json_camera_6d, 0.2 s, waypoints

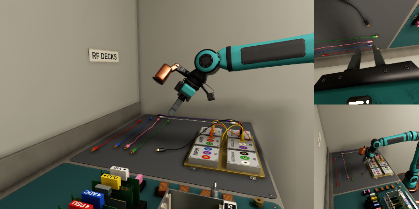R 59 26 781, -55 79 27, -19 20 -96, 32. Base. Camera 342, -1 -98 -19
{"arm": {"position": [0.059, 0.026, 0.781], "rotation": [0.813, 0.581, -0.037, -0.185, 0.197, -0.963], "gripper": 0.032}, "base": [0.000, 0.000, 0.000]}

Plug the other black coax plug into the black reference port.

{"arm": {"position": [0.040, 0.085, 0.791], "rotation": [0.773, 0.609, 0.178, 0.075, 0.190, -0.979], "gripper": 0.032}, "base": [-0.001, 0.000, 0.000]}
